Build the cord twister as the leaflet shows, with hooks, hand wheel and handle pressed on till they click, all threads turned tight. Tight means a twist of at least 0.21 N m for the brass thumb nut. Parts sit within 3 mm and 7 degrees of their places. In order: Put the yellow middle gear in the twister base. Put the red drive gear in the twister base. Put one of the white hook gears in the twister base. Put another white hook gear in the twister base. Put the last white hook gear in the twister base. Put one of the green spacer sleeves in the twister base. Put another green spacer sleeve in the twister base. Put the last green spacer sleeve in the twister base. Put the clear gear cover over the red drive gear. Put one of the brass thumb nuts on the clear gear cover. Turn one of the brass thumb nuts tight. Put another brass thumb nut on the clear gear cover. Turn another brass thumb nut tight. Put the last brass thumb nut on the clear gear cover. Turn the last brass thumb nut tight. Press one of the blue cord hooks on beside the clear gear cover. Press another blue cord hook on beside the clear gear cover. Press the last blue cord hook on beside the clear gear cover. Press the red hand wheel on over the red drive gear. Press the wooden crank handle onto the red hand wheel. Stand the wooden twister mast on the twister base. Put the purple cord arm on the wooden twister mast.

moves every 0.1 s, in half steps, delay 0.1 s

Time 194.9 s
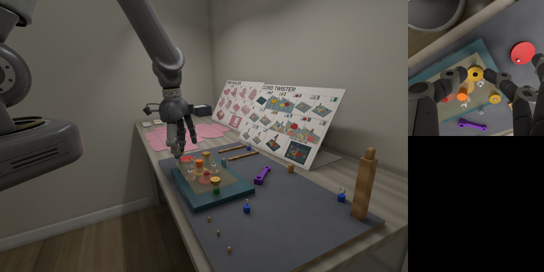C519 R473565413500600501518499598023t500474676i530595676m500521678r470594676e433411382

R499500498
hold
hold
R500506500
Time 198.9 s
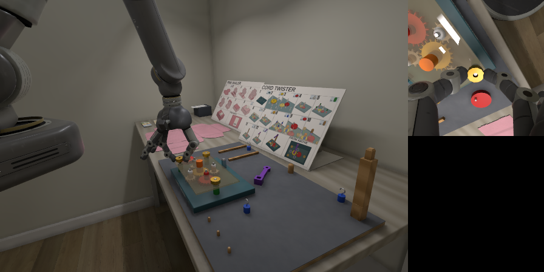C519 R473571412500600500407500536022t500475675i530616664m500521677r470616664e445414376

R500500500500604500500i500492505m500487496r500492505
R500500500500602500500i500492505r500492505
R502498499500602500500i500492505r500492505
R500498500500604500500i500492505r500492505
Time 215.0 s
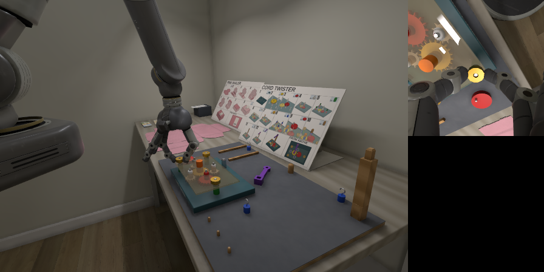C519 R473572412500600500407500537022t500476676i530610668m500521678r470614666e446415375

R501500502500602500500i500492505r500492505e474498531
R502500501500604500500i500492505r500492505
R502498501500604500500i500495503r500492505
R502498501500604500500i500497501r500493504
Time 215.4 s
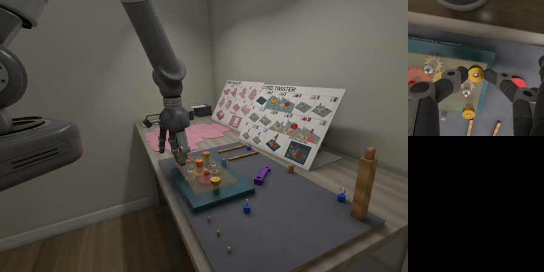C519 R473572412499600500462500592022t500476676i530603673m500521678r470604672e440414382

R502500501499602498500
R502498499499602498500i500497501
R502498499500596500500t500507498i500498501m500490497
R502500499500560500500t500503499i500500501m500497499r500501500
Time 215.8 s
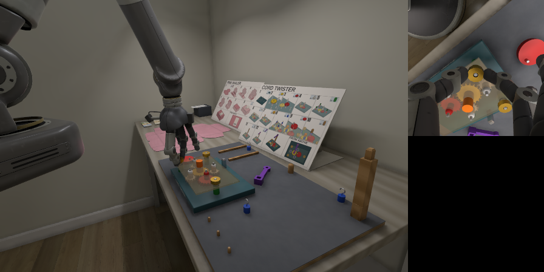C519 R473572412500600500539500592022t500476676i530600674m500521678r470599675e435415387

R502498499500522500500t500499500i500501500m500501500
Rt500498500m500502500
R502500499t500497500m500503500
Ri500501499
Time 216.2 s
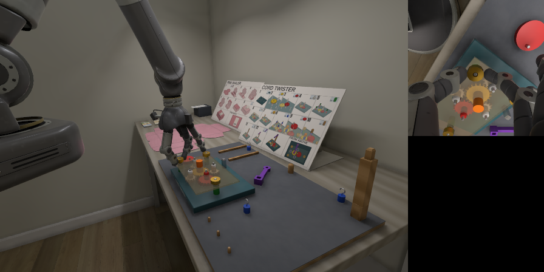C519 R473571412500600500555500583026t500473676i530601674m500523678r470600675e434415389

Rm500502500
R500500500500492500500
R500500500500454500500i500511493m500501500r500510494
R498500501500416500500i500516490m500501500r500512492
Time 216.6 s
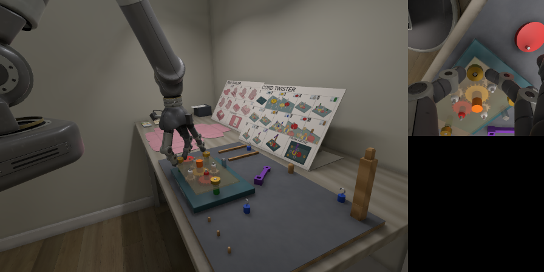C519 R473571412500600500549500587030t500472676i530602673m500525678r470600675e434415389

R498500501500398500500i500516489m500501500r500519487
R500500500500396500500i500513490r500515489
R500500500500396500500i500508493r500510492
R500500500500396500500i500506495r500506495
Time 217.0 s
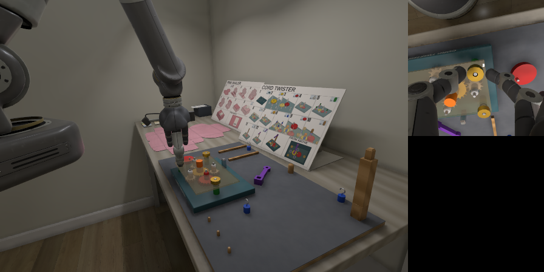C519 R473572412500600500474500597031t500472676i530620661m500526678r470620661e439414383

R499500498500396500500
R498500499500398500500
R498500499500398500500r500501499e517502480
R500500500500396500500r500501499
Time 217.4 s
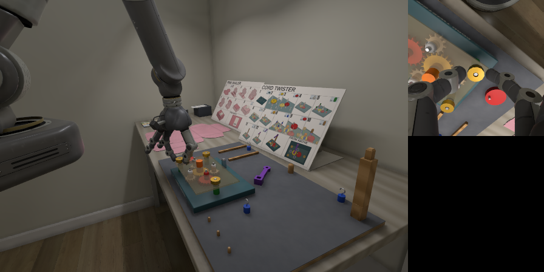C519 R473571412500600500412500548031t500472676i530625657m500526678r470624658e444414378

R500500500500396500500
R502500499500406500500t500505500m500496500
R499500498500442500500m500495500
R500500500500478500500t500501500m500499500
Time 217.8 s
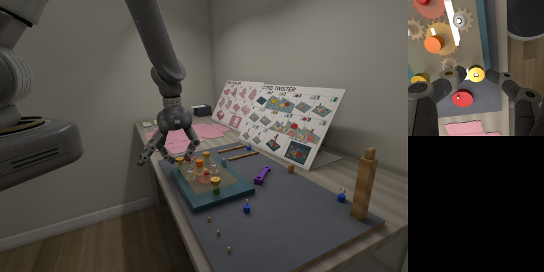C519 R473571412500600500403500477028t500474676i530625657m500525678r470625657e448415372

Rt500503499i500499501m500496499r500498501
R500500500500510500500t500506497i500496504m500490496r500495504
R500500500500548500500t500510497i500492507m500486495r500493506
R500498500500586500500t500509497i500491507r500492506
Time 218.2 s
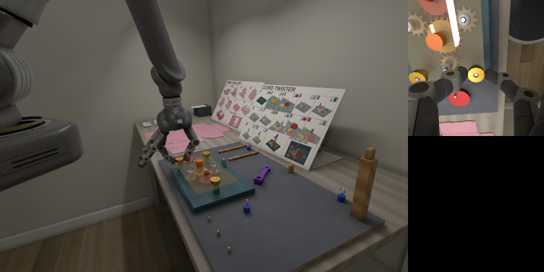C519 R473572412500600500402500480023t500476675i530622659m500523677r470621659e449415372

R501498502500602500500t500509497i500492506m500487496r500492506
R501498502500604500500i500492506r500492506
R501498502500604500500i500492505m500487496r500492505
R501498502500604500500i500492505r500492505
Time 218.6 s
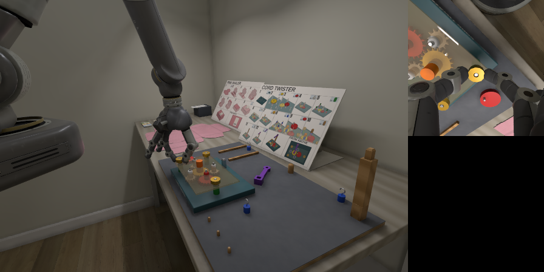C519 R473572412500600500416500554022t500476675i530612667m500522677r470612667e445415377

R501498502500604500500i500494504r500492505
R501498502500602500500i500493504r500492505e474500531
R501498502500602500500r500492505
R501498502500604500500i500497502r500493503
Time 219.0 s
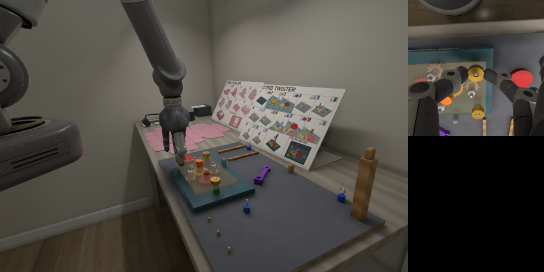C519 R473572412500600500481500598022t500476675i530603673m500521677r470602673e440414383

R502498499500604500500i500497501
R502498499500596500500t500507498m500491497r500499500
R501498502500558500500t500502499i500499500m500497499r500502499
R501500502500512500500t500499500i500502499m500501500r500503499
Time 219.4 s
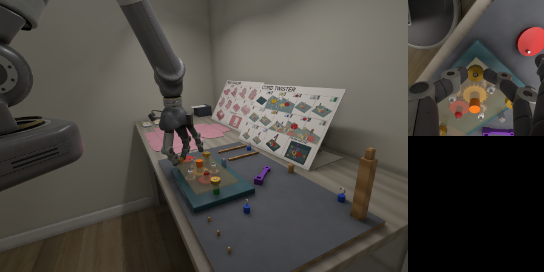C519 R473572412499600500552500586022t500475676i530599675m500521677r470597675e435415388

R500500500500458500500t500498500m500502500
R500500500500416500500t500498500m500503500
R500500500499398498500
R500500500500394500500
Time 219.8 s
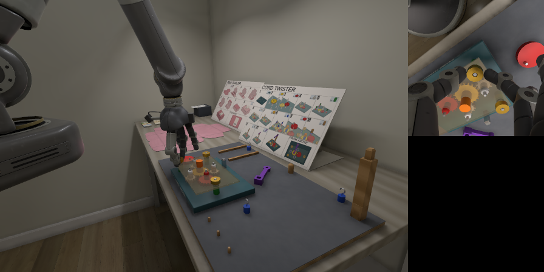C519 R473572412500600500515500599028t500472676i530601674m500523677r470600674e436414386

R498500499500394500500
R499500498500396500500
R499500498500398500500i500510494m500501500r500510494
R500500500500398500500i500516490m500502501r500516490
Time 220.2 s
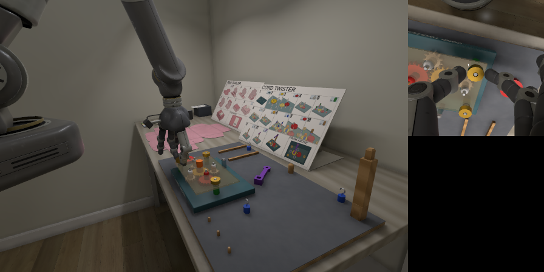C519 R473572412500600500438500579029t500472676i530601674m500524677r470600674e441414380

R500500500500396500500i500516489r500518488
R499500498500396500500t500499500i500513490r500514490e515502481
R499500498500398500500i500509492m500501500r500510492
R498500501500404500500t500504500i500507494m500495500r500507494
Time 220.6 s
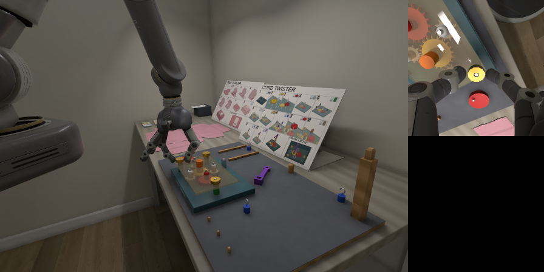C519 R473571412500600500401500510031t500472676i530619661m500526678r470619661e446415375

R500500500500440500500t500503499i500503497m500496499r500503497
R500500500500480500500t500506498i500497503m500491497r500497503
Rt500501500i500501499m500498500r500501499
R500500500500510500500t500504499i500499501m500493498r500499501
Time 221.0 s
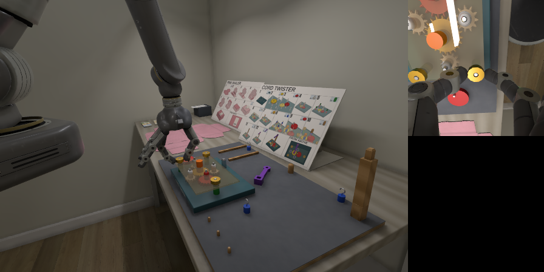C519 R473572412500600500404500473024t500475675i530622659m500522678r470623659e448415372

R500498500500546500500t500507498i500493506m500488496r500496503
R500498500500584500500t500509497i500492506m500485495r500493505
R501500502500602500500i500492506m500486495r500493505
R502500501500604500500t500509497i500492506r500495504
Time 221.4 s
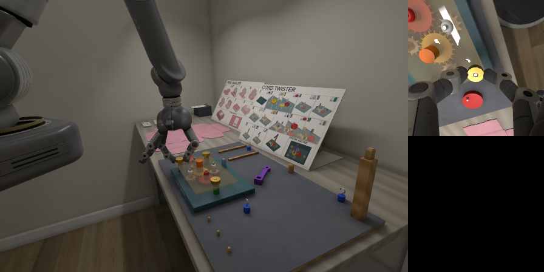C519 R473572412500600500401500517022t500475675i530616664m500521678r470613667e446415374

R502498499500604500500i500492505r500498501
R500498500500604500500i500492505
R501498502500604500500i500492505r500501499
R502498501500604500500i500492505r500503498
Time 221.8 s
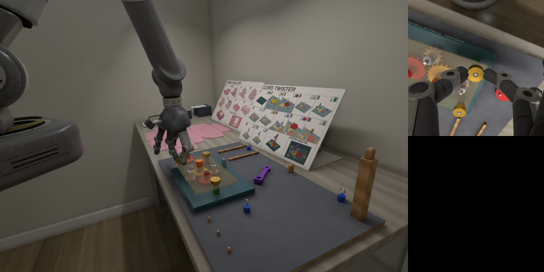C519 R473572412500600500444500583022t500475675i530607670m500521678r470604673e442414380

R502498499500602500500i500492505
R500498500500602500500
R500498500500602500500
R502498501500596500500t500507498m500490497r500502498
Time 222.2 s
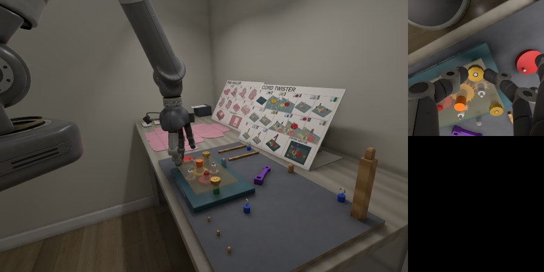C519 R473572412500600500520500598022t500475675i530599675m500521678r470605672e437414385

R502498501500560500500t500502499i500501500m500496499r500501500
R500498500500522500500t500499500i500501499m500501500
Rt500498500i500501499m500503500r500502499
R500500500m500503500
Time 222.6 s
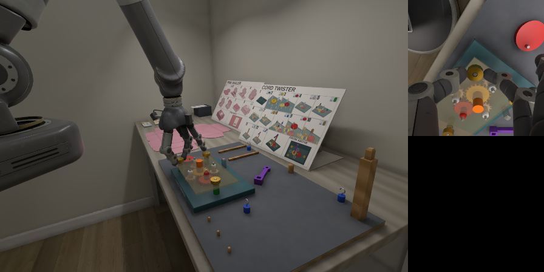C519 R473571412500600500556500583025t500473676i530599675m500522678r470604672e435415388

Rr500499501
Ri500502499m500502500r500501500
R500500500500492500500
R500500500500452500500
R500500500500412500500t500499499r500501500e513498486
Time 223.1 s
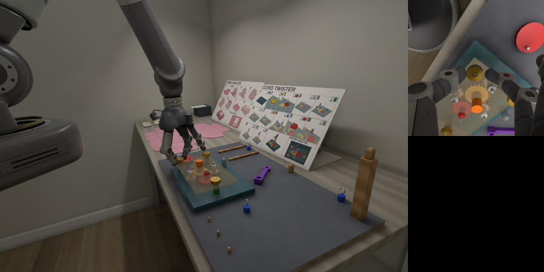C519 R473571412500600500549500587029t500472676i530601674m500525678r470605672e435415388

R500500500500396500500
R498500501500392500500
R498500499500392500500t500501500i500506497r500504497
R499500498500392500500t500500501i500514491m500501500r500512492
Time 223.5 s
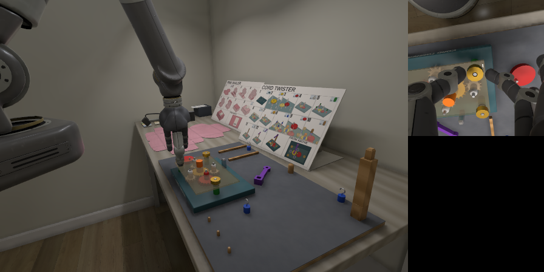C519 R473572412500600500471500596030t500472675i530601674m500525678r470604673e439414384

R500500500500392500500i500515490r500510493
R500500500500392500500i500513490r500515489
R500500500500394500500i500511491
R499500498500402500500t500504500i500509493m500496500r500512490
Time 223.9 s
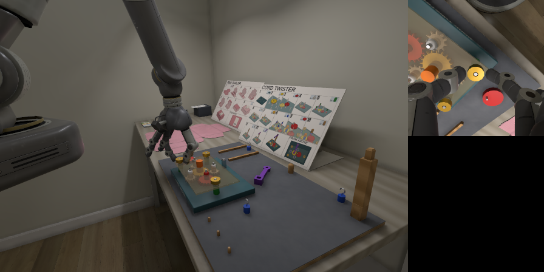C519 R473572412500600500410500543031t500471676i530617663m500526678r470615665e444415378

R500500500500438500500t500505500
R498500501500478500500m500495500
Rt500502499i500499500m500496499r500501498
R500500500500510500500t500505498i500496503m500491497r500497502
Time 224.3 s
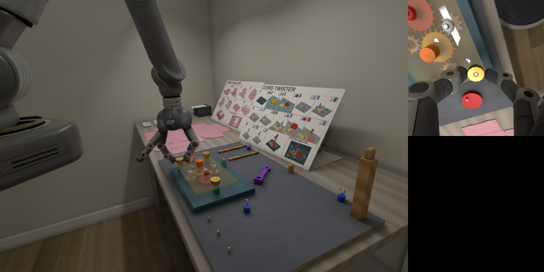C519 R473571412500600500400500505025t500475676i530625657m500523678r470624657e447415374

R500500500500548500500t500509497i500493506m500487495r500493506
R500500500500588500500i500492506r500493506
R500498500500606500500t500509497i500492506m500487495r500494505
R500498500500608500500i500492506m500487496r500494504
